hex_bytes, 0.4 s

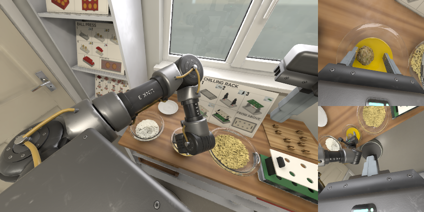R 253 172 142, 0 100 0, 82 0 -57, 0. L 145 588 296, 19 85 49, 95 -5 -30, 74. Base. Head 34 46. Camera 642, 0 72 70, 100 0 0

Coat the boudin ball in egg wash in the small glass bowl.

800800800800800800FF18047E581E9E47C44EE54C800800800800800
